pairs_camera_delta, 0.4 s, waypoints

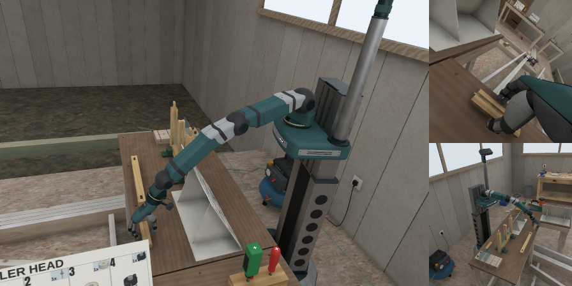R -273 355 1163, 8 89 45, -93 22 -28, 44, tips 15 17 124, 21 76 125, 4 77 125. Base. Camera 929, 9 -87 -49

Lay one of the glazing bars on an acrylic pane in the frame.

position x=-1 y=+5 z=+2 rotation rx=+0.0 ry=-0.1 rz=+0.2 grip=-1 thumb thumb_x=+0 thumb_y=+0 thumb_z=+0 index index_x=+0 index_y=+0 index_z=+0 middle middle_x=+0 middle_y=+0 middle_z=+0 | base forward=+0 left=+0 turn_left=+0.0
